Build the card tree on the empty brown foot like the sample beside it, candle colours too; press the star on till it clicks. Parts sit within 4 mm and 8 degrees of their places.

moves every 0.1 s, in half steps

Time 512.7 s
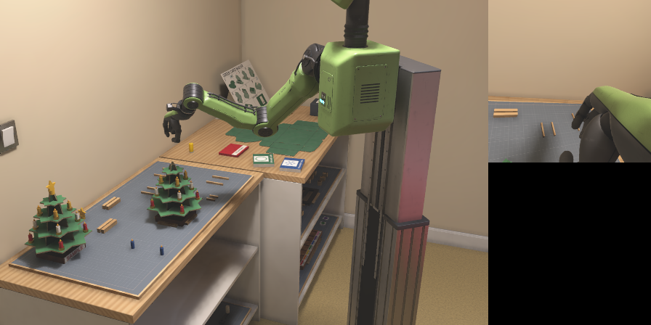C523 R435667699484599501452492588020t517522606i517571607m507543574r490540566e519653699

R502432572505534519500t500502500i500496500
R504430572505534519500
R507432569505534519500t500501500i500498500
R508436564504532520500t500503500
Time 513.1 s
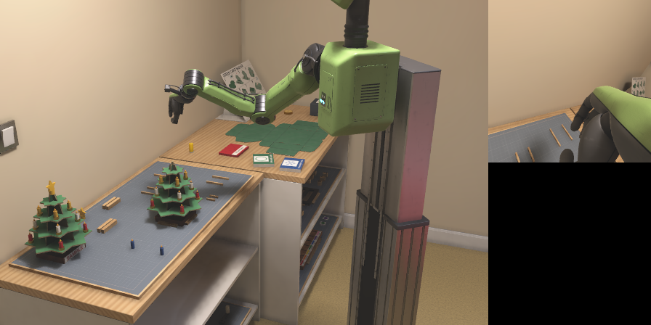C523 R436653713471595509476484596017t517523607i517567608m507543574r490540566e518645708

R511440561504532520500t500504500
R513446559504532522500t500501499i500497499m500500499
R514454556504530522500t500502500i500499500m499500500
R515460552504528522500t500501499i500498499
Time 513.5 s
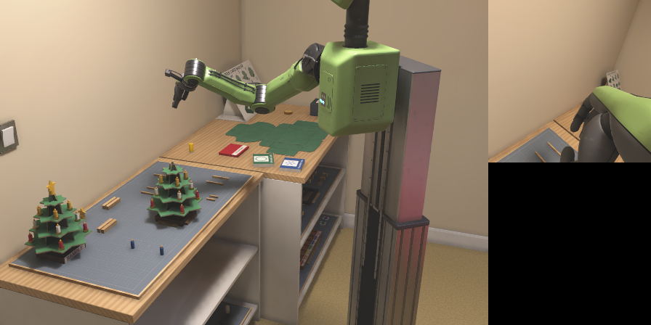C523 R437643724461590518498480598013t517526606i517565607m506543574r490540566e519637715

R513468544503524518500t501501500i500501500m500500501
R510478535502518516500
R507486523503512512500
R506492513502508506500
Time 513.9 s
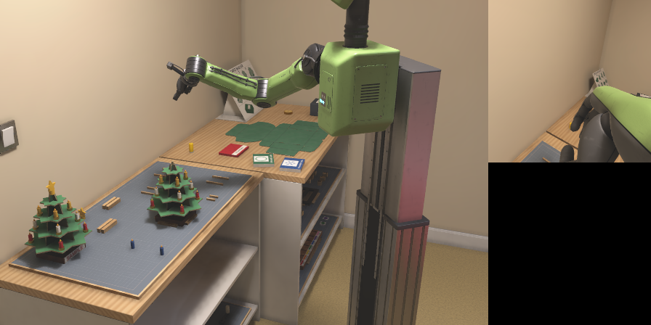C523 R439638732454585526515478597013t518527606i518566607m506543575r490540566e520633720

R504496505501504502500
hold
hold
hold
B507500500
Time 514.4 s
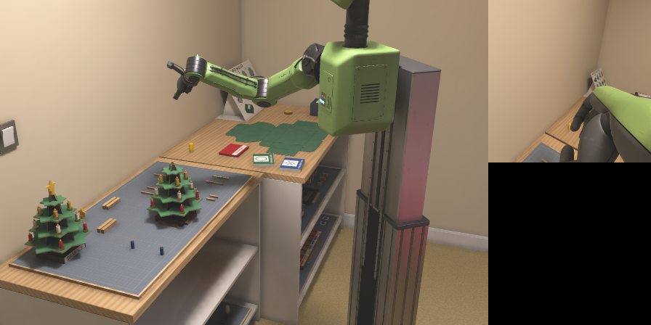C523 R439638733454585527516478596013t518527606i518566607m506543575r490540566e521633720

B518500500
B532500500
B543500500
B553500500
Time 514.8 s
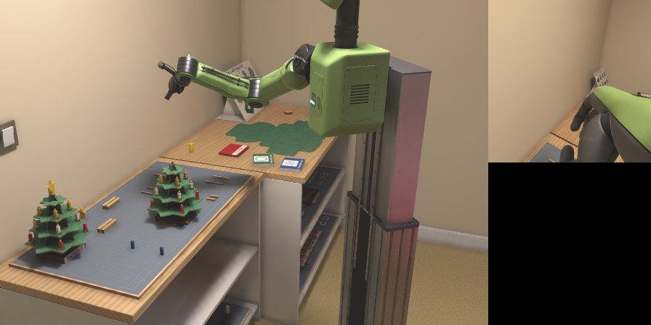C523 R429637730453584526516479596013t518527606i518566607m506543575r490540566e510633717

B561500500
B566500500
B568500500
B566500500
